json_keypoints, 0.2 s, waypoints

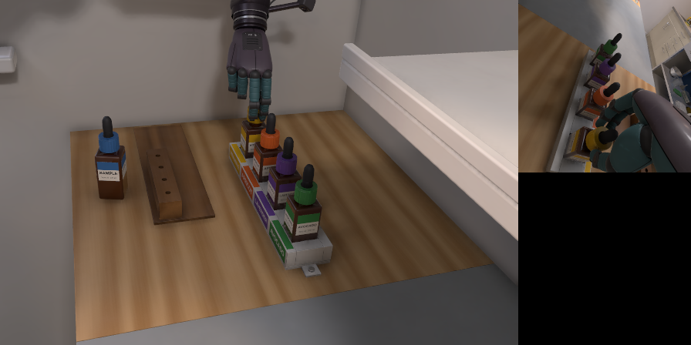R 639 -231 124, 0 -1 -100, -77 -63 0, 29, tips 14 23 124, 23 66 126, 5 67 125, -10 43 56, -22 42 51. Base. Camera -84 -709 534, 71 46 -53, 57 -82 7
{"arm": {"points": [638.8, -229.6, 243.8, 657.9, -215.3, 123.8, 620.4, -246.1, 123.9], "thumb": [13.7, 23.0, 124.4], "index": [23.4, 66.1, 125.9], "middle": [5.4, 67.2, 125.5], "ring": [-10.3, 43.2, 55.5], "little": [-22.0, 41.8, 51.0]}, "base": [0.0, 0.0, 0.000]}

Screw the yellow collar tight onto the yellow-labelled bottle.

{"arm": {"points": [640.2, -228.2, 243.0, 658.7, -205.4, 122.8, 620.9, -251.8, 123.1], "thumb": [14.7, 18.1, 124.5], "index": [23.4, 75.1, 124.9], "middle": [5.4, 74.2, 124.5], "ring": [-10.3, 42.2, 57.5], "little": [-22.0, 41.8, 54.0]}, "base": [0.0, 0.1, 0.000]}
